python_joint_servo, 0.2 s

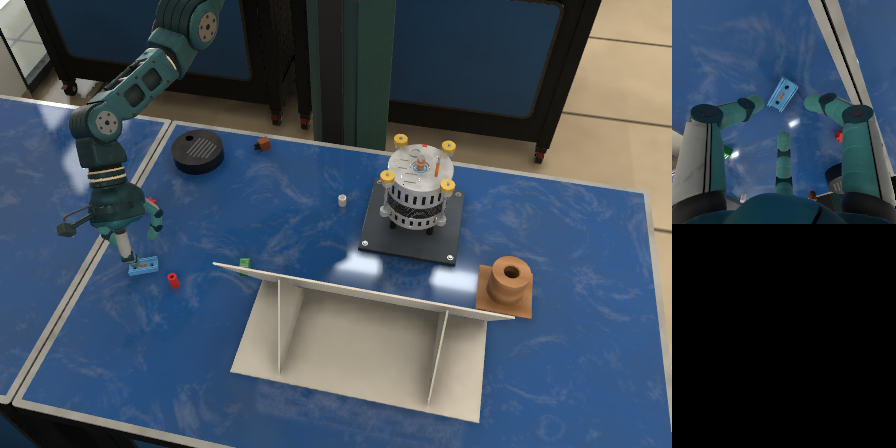R joints -30 47 42 29 -59 131, 568 330 71, 0 0 -100, -35 -94 0, 56, tips 0 -36 152, 31 18 152, -31 18 153. Torso joints 717. Base. Camera 614 1116 981, -33 -53 -78, -84 54 -1
arm.servo_j([-0.516, 0.814, 0.736, 0.503, -1.038, 2.294])
arm.gripper.move(0.056)
arm.move_thumb(0.000, -0.036, 0.152)
arm.move_index(0.031, 0.018, 0.152)
arm.move_middle(-0.031, 0.018, 0.153)
torso.move(0.717)
base.move(0.000, 0.000, 0.000)

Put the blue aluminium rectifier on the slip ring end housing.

arm.servo_j([-0.516, 0.811, 0.758, 0.498, -1.054, 2.305])
arm.gripper.move(0.055)
arm.move_index(0.032, 0.018, 0.152)
arm.move_middle(-0.031, 0.018, 0.152)
torso.move(0.692)
